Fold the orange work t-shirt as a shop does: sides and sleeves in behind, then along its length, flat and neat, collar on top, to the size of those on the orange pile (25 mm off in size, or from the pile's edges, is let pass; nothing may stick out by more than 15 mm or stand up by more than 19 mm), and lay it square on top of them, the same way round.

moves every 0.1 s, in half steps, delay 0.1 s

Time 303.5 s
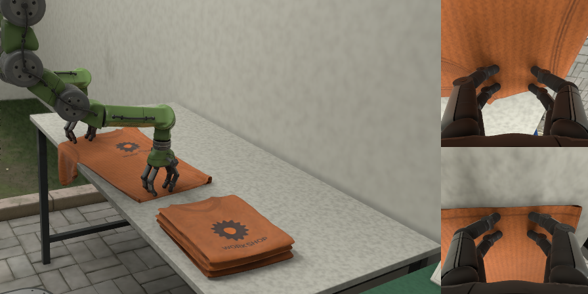C519 R464687661500600500423500436044t518470647i518530647m482530647r482470646e398606625 L371687773500600500423500436051t518534646i518467647m482467647r482534647e330606710

R501502501t500505500i500495500m500495500r500505500 L504504501t500495500m500506500r500495500
R503502503t500505500i500495500m500495500r500505500 L504502501500500500500t500494500i500505500m500505500r500495500
R503502503t500505500i500495500m500495500r500505500 L503502500t500494500i500505500m500505500r500495500
R503502503t500505500i500495500m500495500r500505500 L501502501t500495500i500505500m500505500r500495500
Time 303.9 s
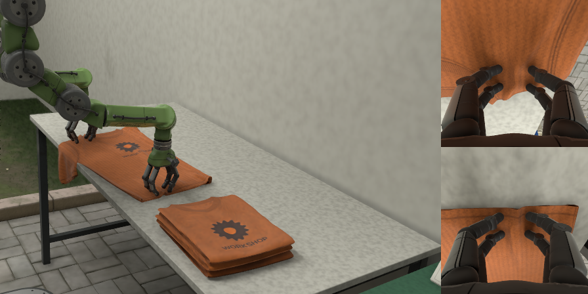C519 R465687662500600500423500436032t518477647i518525647m482525646r482475646e400606626 L372687773500600500423500436039t518528647i518473647m482473647r482528647e331606711

R503502503t500505500i500495500m500495500r500504500 L501502501t500494500i500505500m500505500r500495500
R503502503t500505500i500495500m500495500r500504500 L503502503t500494500i500505500m500505500r500495500
R501502501t500505500i500495500m500495500r500504500 L504502501t500494500i500505500m500505500r500495500
R501502501t500505500i500495500m500495500r500504500 L504502501t500494500i500505500m500505500r500495500
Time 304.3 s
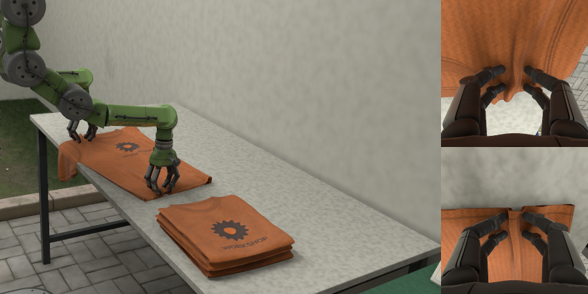C519 R466687662500600500423500436022t518482647i518520646m482520646r482480646e400606626 L372687774500600500423500436029t518522647i518477647m482477647r482524647e331606711

R503502503t500505500i500496500m500495500r500504500 L503502503t500494500i500505500m500505500r500495500
R503502503t500505500i500496500m500495500r500504500 L503502503t500494500i500505500m500505500r500495500
R503502503t500505500i500496500m500495500r500504500 L503502500t500494500i500505500m500505500r500495500
R503502503t500505500i500496500m500495500r500504500 L504502501t500494500i500505500m500505500r500495500
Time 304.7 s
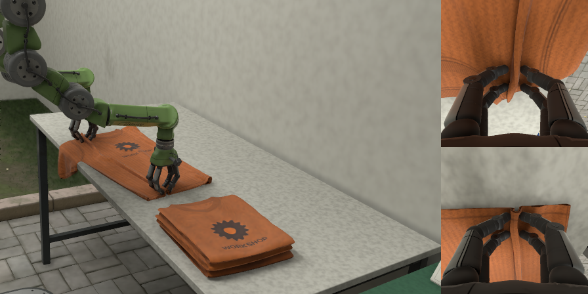C519 R467687663500600500423500436011t518488647i518515646m482515647r482485646e402605627 L373687775500600500423500436016t518515647i518483647m482483647r482517647e332606712

R503502503t500505500i500495500m500495500r500504500 Lt500494500i500505500m500505500r500495500
R503502503t500505500i500495500m500495500r500504500 L503502503t500494499i500505500m500505500r500495500
R503502503t500505500i500495500m500494500r500504500 L504502501t500494499i500505500m500505500r500495500
R501504501t500506500i500494500m500494500r500505500 L504504501t500494500i500506500m500505500r500495500
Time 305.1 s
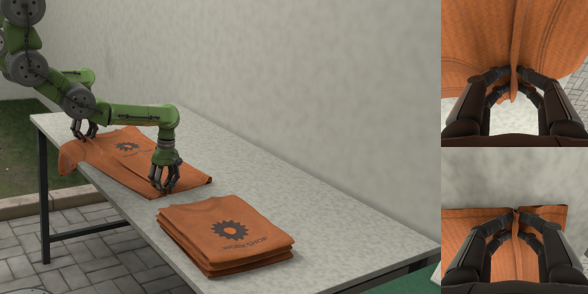C519 R468687664500600500423500436003t518493647i518512647m482511647r482488647e403605628 L374687776500600500423500436005t518509647i518488647m482488647r482512647e333605713

R500504500t500506499i500493499m500493499r500505500 L504502501t500494500i500506500m500505500r500495500
Rt500506499i500498499m500492499r500506500 L504504501t500499499i500507499m500506499r500494499
Rt500502499m500492499r500506500 Li500503498m500507499r500493499
Rm500492498r500507499 Li500502498m500507499r500493499
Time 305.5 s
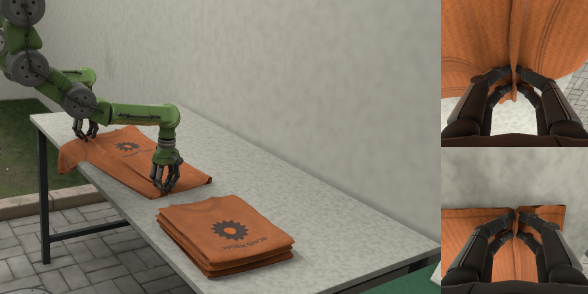C519 R468686664500600500423500436002t518495648i518513648m482508648r482490648e403604628 L375687776500600500423500436003t518509648i518490648m482491648r482510648e334605714

Rm500496498r500508498 Lt500495498i500504498m500504498r500496498
Rt500513494i500484493m500482491r500516492 Lt500486494i500518492m500517491r500483491
Rt500522488i500471485m500469482r500529483 Lt500477488i500531483m500529482r500470482
Rt500529482i500461476m500459472r500538474 L499504499t500472484i500538475m500537475r500462475
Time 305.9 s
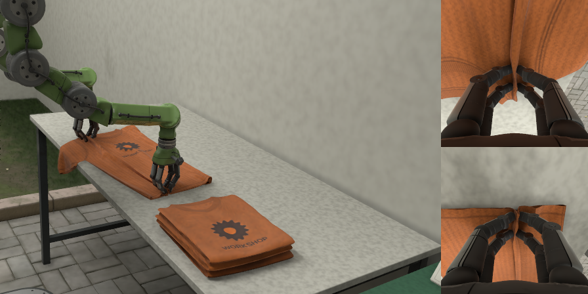C519 R468686664500600500423500436001t518496648i518513647m482508648r482492648e403604628 L375687776500600500423500436001t518508647i518491647m482492647r482509647e334605714

Rm500460472 Lr500463475
hold
hold
Lr500463476
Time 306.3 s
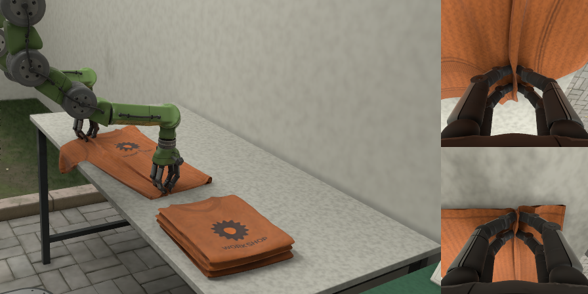C519 R468687664500600500423500436000t518497647i518513647m482508648r482492647e403605628 L375687776500600500423500436000t518507647i518491647m482492647r482509647e334605714

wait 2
R499502499 L500500500
R501500501 L501496501
R504494504501500499500 L504492504501500499500
R507486507 L509484508
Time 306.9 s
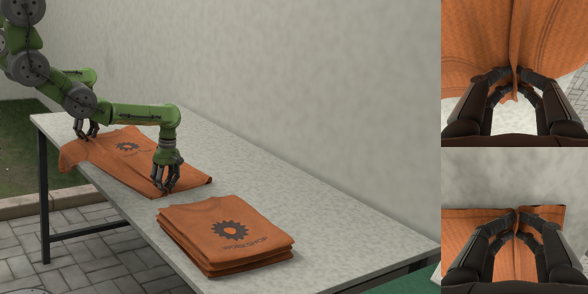C519 R469686665500600500423500436000t518497647i518513647m482508648r482492647e403604628 L376686777500600500423500436000t518507647i518491647m482492647r482509647e334605715

R512478508503502497500 L512476511501502499500
R515472511 L515470513503502497500
R516468512501502496500 L518466516503502497500
R518464516501502496500 L522462520501502496500
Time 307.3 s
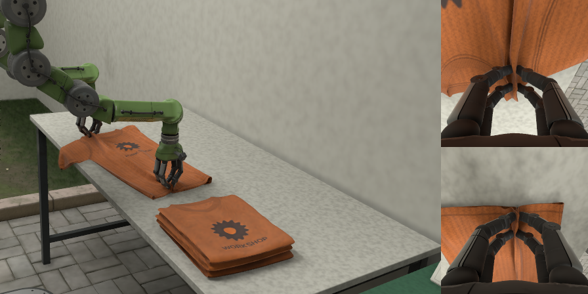C519 R472681667502600501422502437000t518497647i518513647m482508648r482492647e404603629 L379681780502600502422503437000t518507647i518491647m482492647r482509647e335603716

R521464519504502496500 L525458523503502494500
R525462520504504496500 L527454527503502494500t500473484
R525462520503504494500 L530454527504502496500
R525462523503502494500 L531456528504502496500
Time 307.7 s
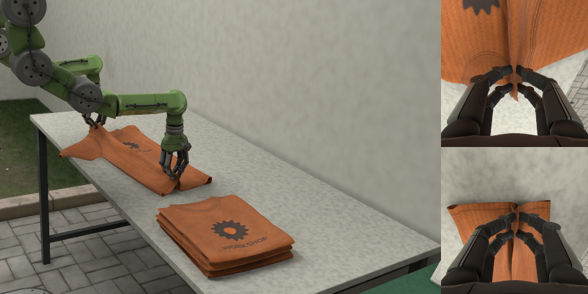C519 R477673672506600503421506439000t518497647i518513647m482508648r482492647e407600631 L385672786506600503421507439000t519507647i518491647m482492647r482509647e338600720

R524464522504502496500 L531458525503502494500
R522464520505502494500 L531454528504502493500
R521464519505502494500 L532456527504502493500
R521462519504502493500 L532458527503502494500
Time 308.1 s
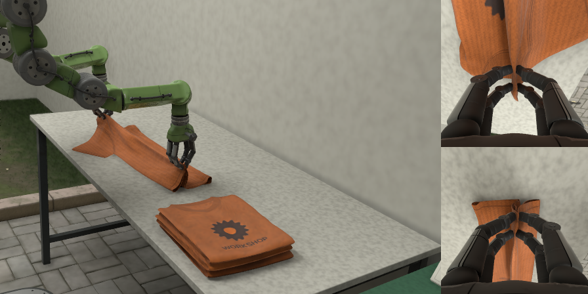C519 R482666677510599506421511440000t518496647i518513647m482508648r482492647e410598633 L392663792510599506421511440000t519507647i518491647m482492647r482509647e342597725

R524462519503504494500 L532458527504504496500
R524466519504504496500 L534458528505504494500
R525466520505504494500 L534460528505504494500
R522466517505504494500 L535460527504504493500
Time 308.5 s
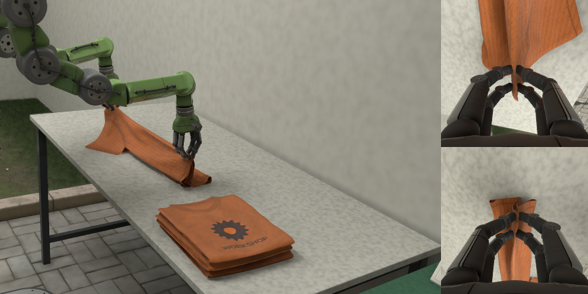C519 R488659681514599508420516443000t518496647i518513647m482508648r482492647e413595635 L400655798514599508419516443000t519507647i518491647m482492647r482509647e346593730

R522464517505504494500 L535460527504504493500
R519464517504504496500 L535460529505504494500
R516462515504504493500 L534460528505504494500
R513458512504504493500 L534458528505504494500
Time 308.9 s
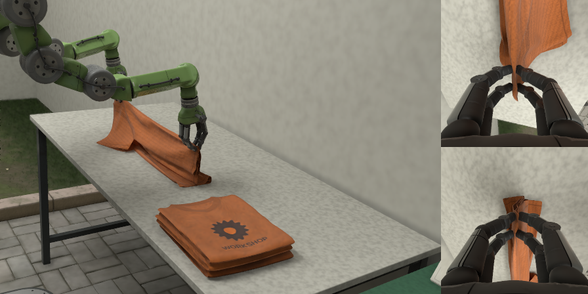C519 R492651685518598511419521446000t518496647i518513647m482508648r482492647e415592637 L408647805518598511419521446000t519507647i518491647m482492647r482509647e350588735

R508456510505504494500 L534458525505504494500
R506454508505504494500 L532458527505504494500
R503456506505504494500 L529462524505504494500
R502454504504504496500 L527464521504502493500
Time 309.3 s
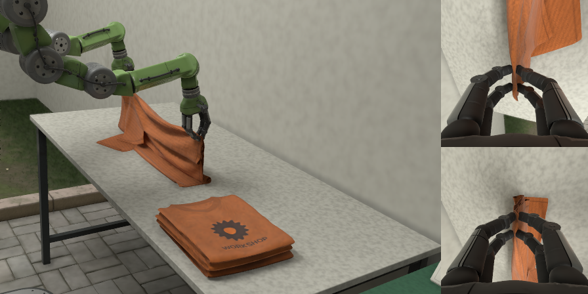C519 R494642688523596514418527449000t518496647i518513647m482508648r482492648e415591638 L415639811522597513418526449000t519507647i518491647m482492647r482509647e355583740

R500458503504504496500 L525468517504502493500
R499462501 L519472515504502496500
R499472499503502497500 L515478511503502497500
R499476499 L512480508503502497500
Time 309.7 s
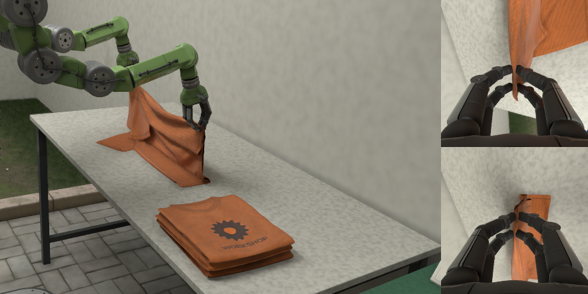C519 R494635689526595515418530451000t518496647i518513647m482508648r482492648e414589638 L420633814526595515418530451000t519507647i518491647m482492647r482509647e357579743

R499486499501500499500 L507488504
R499490499 L503492500
L500494497501500499500
hold
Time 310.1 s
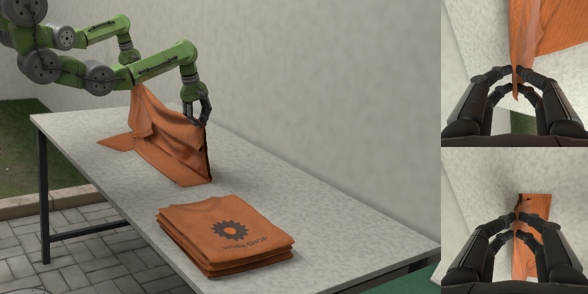C519 R494633689526595516418531451000t518496647i518513647m482508648r482492648e414589638 L421632815527595515418531452000t519507647i518491647m482492647r482509647e358578744

hold
L499498499
hold
hold
hold
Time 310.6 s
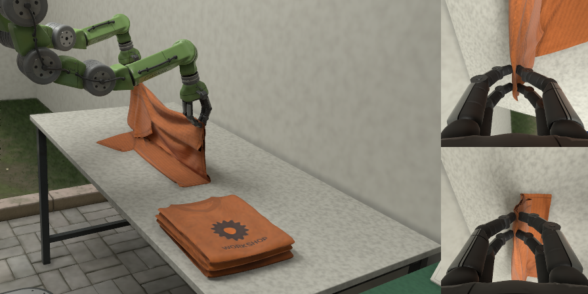C519 R494633689526595516418531451000t518496647i518513647m482508648r482492648e414589638 L421632815527595516418531452000t519507647i518491647m482492647r482509647e358578744

hold
R498496496 L498496496
L497496494
hold
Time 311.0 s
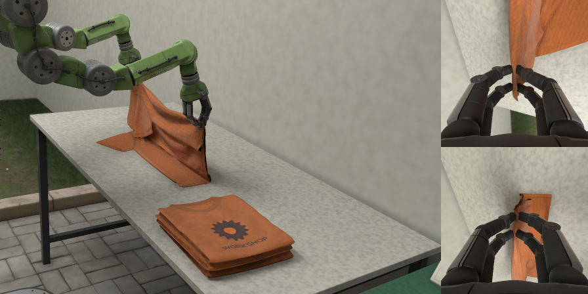C519 R494632689526595516418531451000t518496647i518513647m482508648r482492648e414589638 L421632815527595516418531452000t519507647i518491647m482492647r482509647e357578744

hold
hold
hold
hold
hold
R498498496
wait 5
R501498499501502499500 L501496499
R503496500 L504496501501500499500
